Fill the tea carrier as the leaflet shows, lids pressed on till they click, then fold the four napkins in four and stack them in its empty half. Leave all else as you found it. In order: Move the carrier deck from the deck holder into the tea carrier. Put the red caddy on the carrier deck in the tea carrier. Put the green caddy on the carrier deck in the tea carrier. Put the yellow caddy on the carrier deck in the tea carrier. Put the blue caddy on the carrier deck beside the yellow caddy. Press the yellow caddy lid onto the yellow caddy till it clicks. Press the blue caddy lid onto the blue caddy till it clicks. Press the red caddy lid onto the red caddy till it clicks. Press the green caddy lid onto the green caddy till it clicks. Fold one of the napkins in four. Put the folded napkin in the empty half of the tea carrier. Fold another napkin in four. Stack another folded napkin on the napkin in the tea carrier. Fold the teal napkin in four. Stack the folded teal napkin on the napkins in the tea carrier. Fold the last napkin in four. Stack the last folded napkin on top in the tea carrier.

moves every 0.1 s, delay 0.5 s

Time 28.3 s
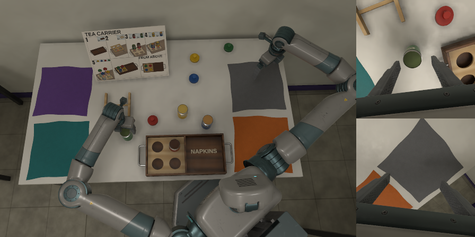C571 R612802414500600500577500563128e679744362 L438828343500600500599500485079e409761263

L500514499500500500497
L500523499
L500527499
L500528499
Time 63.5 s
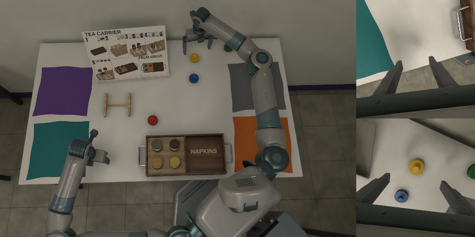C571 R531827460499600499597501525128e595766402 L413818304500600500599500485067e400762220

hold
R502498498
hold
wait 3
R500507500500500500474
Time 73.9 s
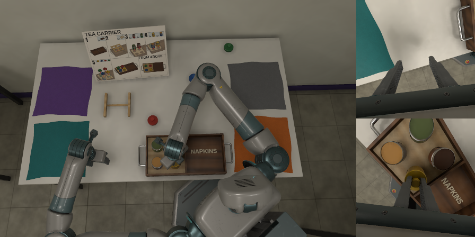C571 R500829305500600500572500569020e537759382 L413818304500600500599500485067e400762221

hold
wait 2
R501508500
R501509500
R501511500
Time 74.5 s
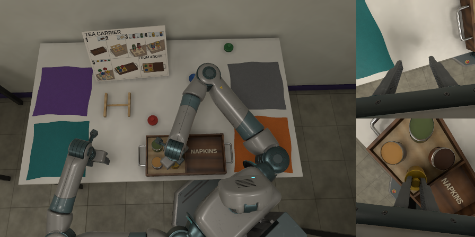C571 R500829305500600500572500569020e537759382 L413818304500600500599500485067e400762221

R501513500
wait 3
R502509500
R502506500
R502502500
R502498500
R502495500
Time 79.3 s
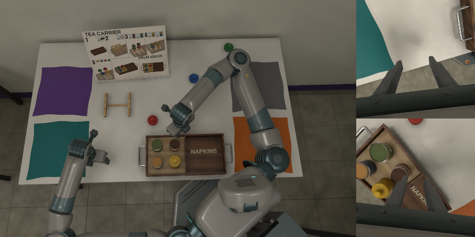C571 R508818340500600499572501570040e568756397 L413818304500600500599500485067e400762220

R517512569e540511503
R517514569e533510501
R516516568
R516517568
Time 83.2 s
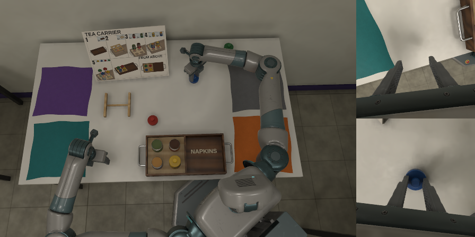C571 R528851429500600500572500570021e609778402 L413818304500600500599500485067e400762220

R500480499
R499465495e497484501
R497457489e497480501
R492457474e495481501
R486463459e491485501
R481471447e487487501 Le500500502
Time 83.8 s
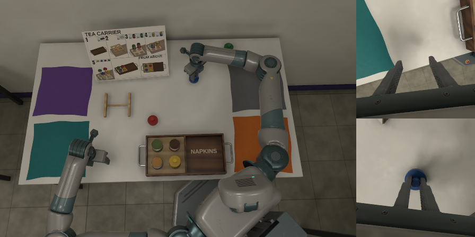C571 R528850428500600500572500570021e609778402 L413818304500600500599500485067e400762221

R478476440
R478480436
R478480435
R478480434
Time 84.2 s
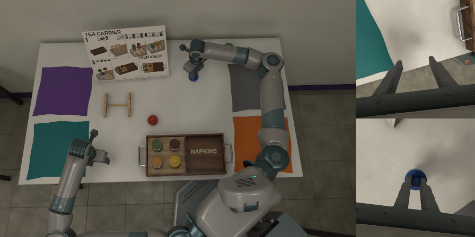C571 R527837424500600500572500569021e609773402 L413818304500600500599500485067e400762220

R478481434
R478481435e464486498
R477481435
R477481435
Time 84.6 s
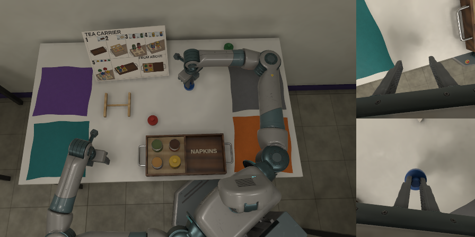C571 R519830405500600501572500569021e605769402 L413818304500600500599500485067e400761220

R477482434
R477484435
R478486436
R477489437
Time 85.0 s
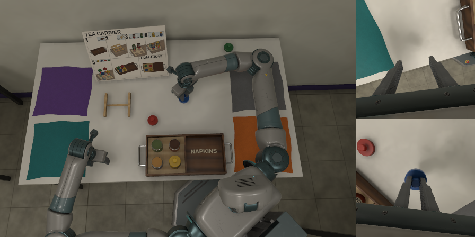C571 R512824385500600500572500569021e596765402 L413818304500600500599500485067e400761220

R477491437
R476494437
R476496438
R476497439
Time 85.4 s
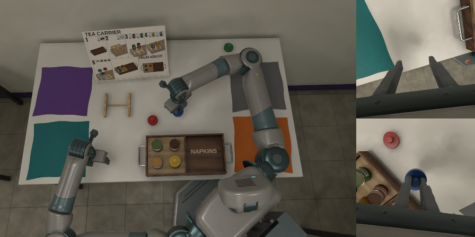C571 R504818364500600500572500569021e582760401 L413818304500600500599500485067e400762221

R476498440
R476499440e447492470
R476499440
R476500440
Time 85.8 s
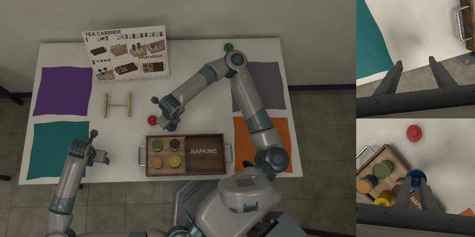C571 R496816344500600500572500569021e565757396 L413818304500600500599500485067e400762221

R477501442
R482507454
R488514467
R494519482
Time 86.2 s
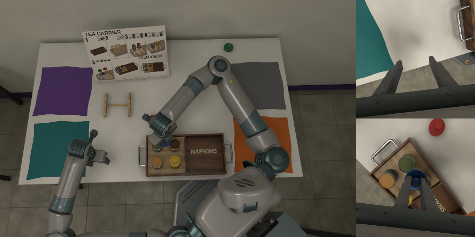C571 R487816325501600500572500569021e547754388 L413818304500600500599500485067e400761221

R498520492
R500514497
hold
hold
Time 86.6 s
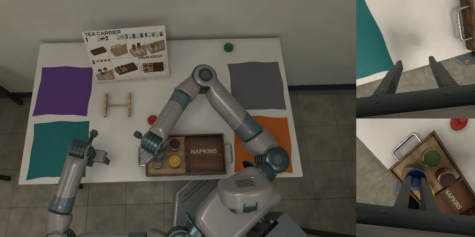C571 R480817307501600500572499570021e531752376 L413818304500600500599500485067e400761221

hold
R502500500
hold
hold
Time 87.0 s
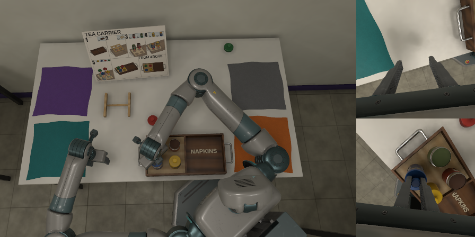C571 R478823304500600500572500569021e527756374 L413818304500600500599500485067e400761221

R502503500
R502507501
R502510501
R502510501
R502509500
R501508500
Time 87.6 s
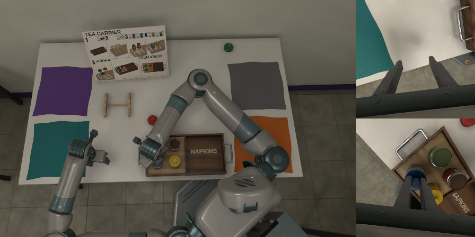C571 R479823304500600500572500570021e527757374 L413818304500600500599500485067e400761221

R501508500
R501510500
R501508500
R502508500
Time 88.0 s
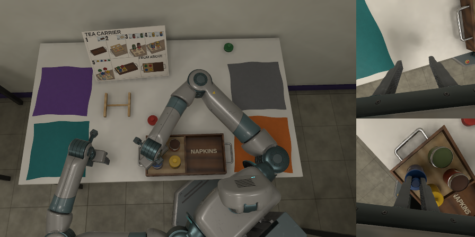C571 R479826305500600500572500570021e527759374 L413818304500600500599500485067e400761221

R502510500
R502513500
hold
hold
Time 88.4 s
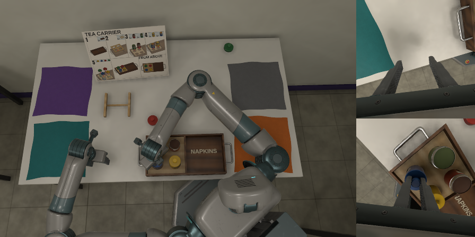C571 R479829305500600500572500569021e527760374 L413818304500600500599500485067e400761221

hold
R502507500
R502502500
R502497500
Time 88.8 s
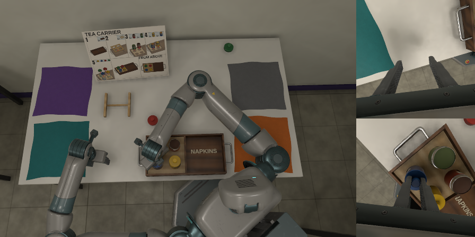C571 R479829305500600500572500570021e527761374 L413818304500600500599500485067e400761221

R502493500
hold
R502493499
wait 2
R501498500
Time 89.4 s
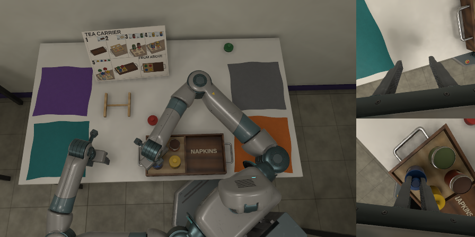C571 R479829305500600500572500570021e527761374 L413818304500600500599500485067e400761221

hold
hold
R501500500
R501503500
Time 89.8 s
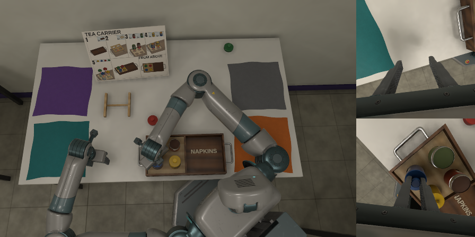C571 R479828304500600500572500570021e527760374 L413818304500600500599500485067e400761221

R501505500
R501505500
hold
R502501499
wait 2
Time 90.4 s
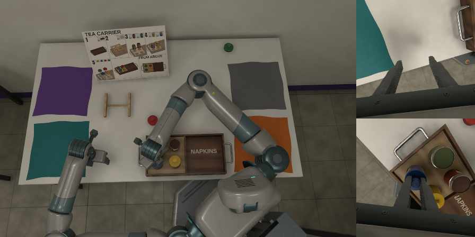C571 R479828305500600500572500570021e527760374 L413818304500600500599500485067e400761221

R501500500500500500519
hold
R502500500
hold
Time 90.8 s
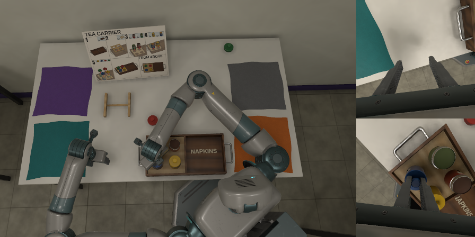C571 R479829305500600500572500569021e527761374 L413818304500600500599500485067e400761221

hold
R502491500
R501481502
R500472511
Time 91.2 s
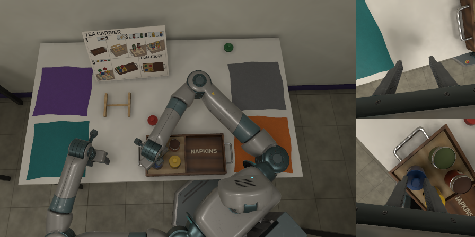C571 R478829304500600500572500570039e527761374 L413818304500600500599500485067e400761221

R498469522
R496476539
R494486554
R492494563
R491497567
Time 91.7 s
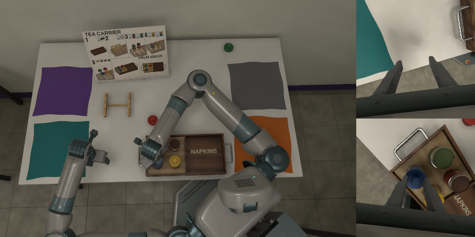C571 R479826305500600500572500570040e527759374 L413818304500600500599500485067e400761221

R491499568
R492499568e527504518
R492500568e526502516
R492500568500500501503e521504513
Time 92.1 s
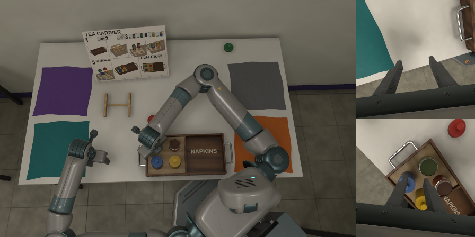C571 R477819318500600500572500569040e533756379 L413818304500600500599500485067e400761221

R492506564e517509511
R493514558e513513509
R496525544501500500500
R497534530
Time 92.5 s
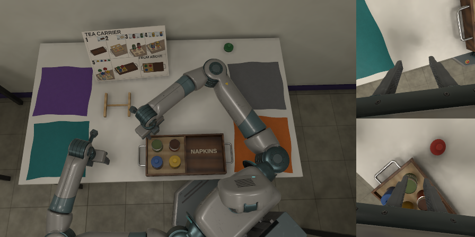C571 R474819339500600499572500570040e543758386 L413818304500600500599500485067e400761221

R499540516
R501541508
R501538503
R502532501
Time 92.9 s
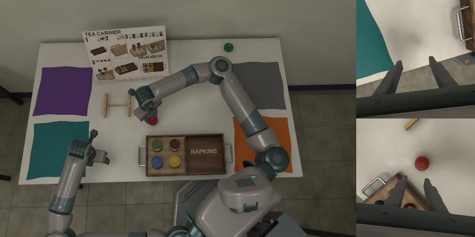C571 R471822359500600499572501570043e550760390 L413818304500600500599500485067e400761220

R502522499
hold
hold
hold
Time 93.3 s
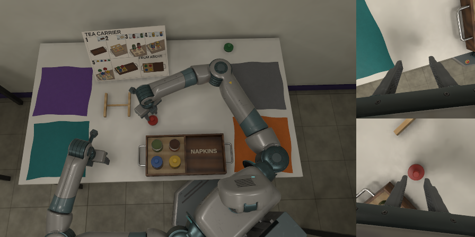C571 R470834365500600499572500570043e551767391 L413818304500600500599500485067e400761220

R501499500
hold
R501500500500500500497
R501505500
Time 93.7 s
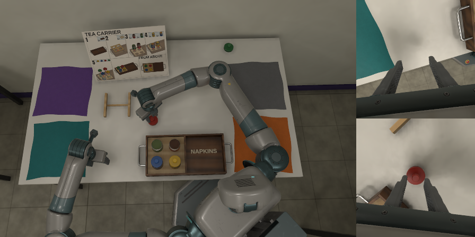C571 R470841365500600500572500570043e551772391 L413818304500600500599500485067e400761220

R501510500
R501516500
R501518500
R502519500
R502517499e499510499
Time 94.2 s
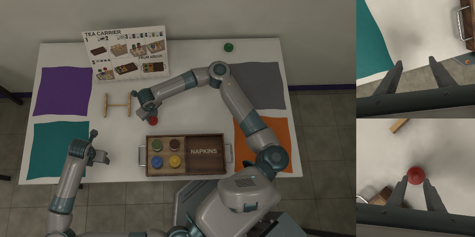C571 R470842365500600500572500570040e551772391 L413818304500600500599500485067e400761220

R502512500e501505500
R501506500
R501502500
hold
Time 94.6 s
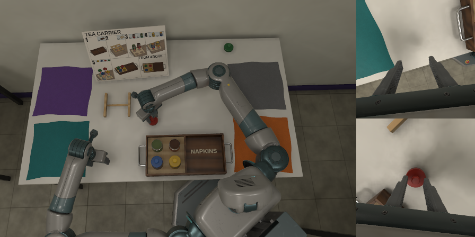C571 R470847365500600500572500570040e551775391 L413818304500600500599500485067e400761220

hold
R501499500500500501460
hold
hold
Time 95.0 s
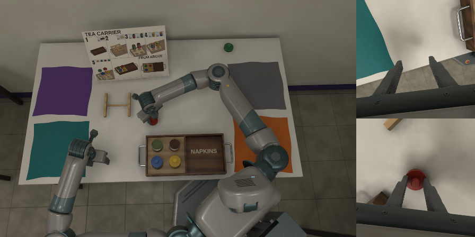C571 R470851365500600500572500570040e551777391 L413818304500600500599500485067e400761220

R501499500500500500500
hold
hold
hold
R502489500
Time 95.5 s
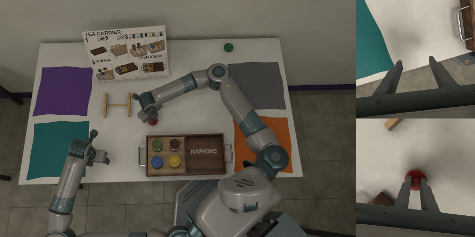C571 R470851365500600500572500570021e551777391 L413818304500600500599500485067e400761220

R502478500
R501464500
R501457499
R502452499
R502450499
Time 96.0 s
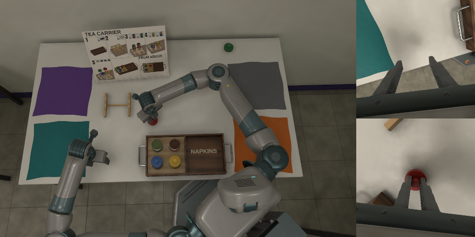C571 R470851365500600500572500570020e551777391 L413818304500600500599500485067e400761220

R506450495e501472499
R510451489e502472499
R518459478e505474500
R526468468
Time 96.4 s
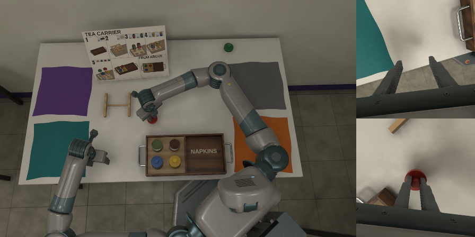C571 R470842365500600500572500570020e552772392 L413818304500600500599500485067e400761220

R533480459
R538490454
R540496451
R541499450
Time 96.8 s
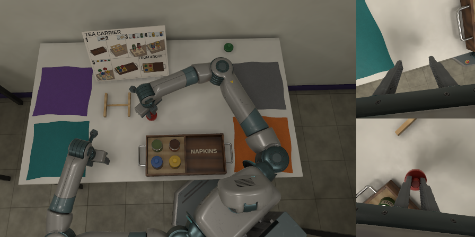C571 R471826364500600500572500570020e552763391 L413818304500600500599500485067e400761220

R541500449
R541501450
R537504455
R531508463e495501498
